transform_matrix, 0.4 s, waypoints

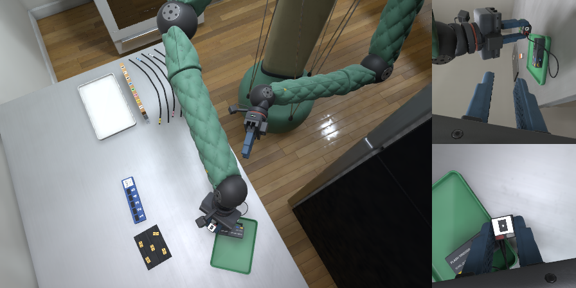R 1065 -221 64, 37 -15 -92, -39 -92 0, 24. L 828 -165 125, 99 -10 -6, -4 20 -98, 25. Camera 1159 -193 1002, -36 -8 -93, -21 98 0
right matrix: 0.844 -0.389 0.369 1.065 -0.357 -0.921 -0.153 -0.221 0.399 -0.003 -0.917 0.064; gripper: 0.024
left matrix: -0.108 -0.039 0.993 0.828 -0.976 0.195 -0.098 -0.165 -0.190 -0.980 -0.059 0.125; gripper: 0.025

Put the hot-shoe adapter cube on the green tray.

right matrix: 0.887 -0.228 0.402 1.133 -0.207 -0.974 -0.097 -0.172 0.414 0.003 -0.910 0.059; gripper: 0.000
left matrix: -0.108 -0.037 0.994 0.827 -0.976 0.195 -0.098 -0.165 -0.190 -0.980 -0.057 0.126
